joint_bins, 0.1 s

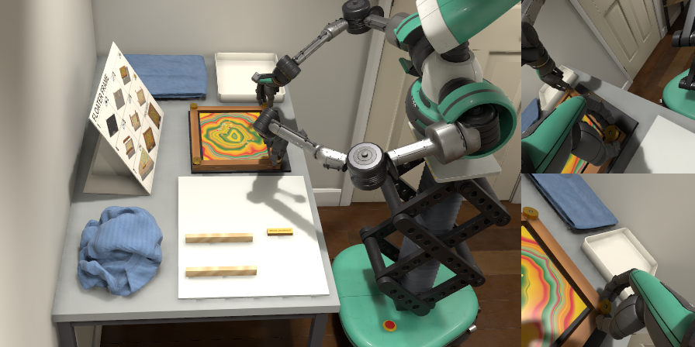R joints 77 67 -88 108 44 -94 117, 482 -379 49, -1 0 -100, 31 -95 0, 31, tips 16 23 125, 24 69 125, 6 70 125, -9 40 60, -21 40 54. L joints 76 10 -79 64 103 -72 -71, 485 -85 49, 0 -1 -100, 45 89 -1, 29, tips 15 -25 124, 24 -69 125, 6 -68 125, -10 -40 59, -22 -40 53. Torso joints 235. Base. Camera 821 1509 1300, -14 -76 -63, -99 12 7

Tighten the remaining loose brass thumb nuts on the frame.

128 132 128 133 124 135 119 83 128 128 128 128 128 128 128 128 128 128 128 128 129 126 130 127 134 128 138 124 136 142 81 128 128 128 128 128 128 128 128 128 128 128 129 128 128 128 128 128 128 128
